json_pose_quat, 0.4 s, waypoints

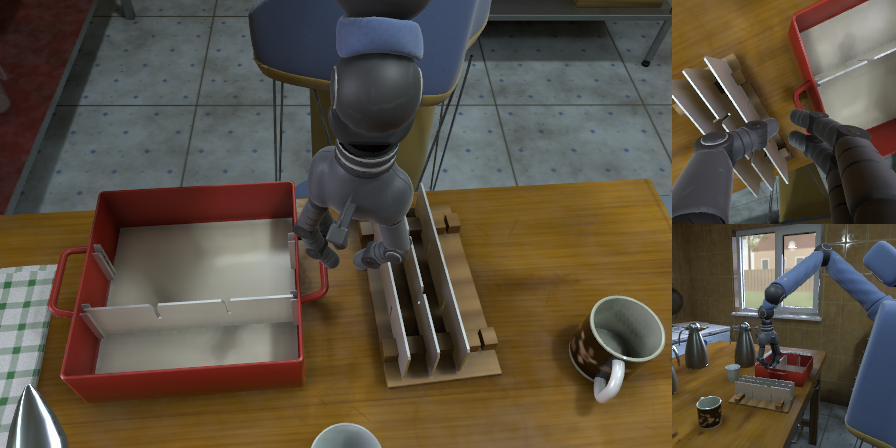R 584 103 131, -1 -6 -100, -13 -99 6, 13, tips 0 -18 176, 15 17 178, -15 17 178. Camera 961 178 714, -57 -14 -81, -25 97 1
{"arm": {"position": [0.584, 0.103, 0.131], "rotation": [0.032, 0.997, -0.067, -0.005], "gripper": 0.013, "thumb": [0.000, -0.018, 0.176], "index": [0.015, 0.017, 0.178], "middle": [-0.015, 0.017, 0.178]}}

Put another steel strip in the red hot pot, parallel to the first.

{"arm": {"position": [0.542, 0.185, 0.114], "rotation": [0.028, 0.983, 0.180, 0.003], "gripper": 0.012, "index": [0.015, 0.016, 0.178], "middle": [-0.015, 0.016, 0.178]}}
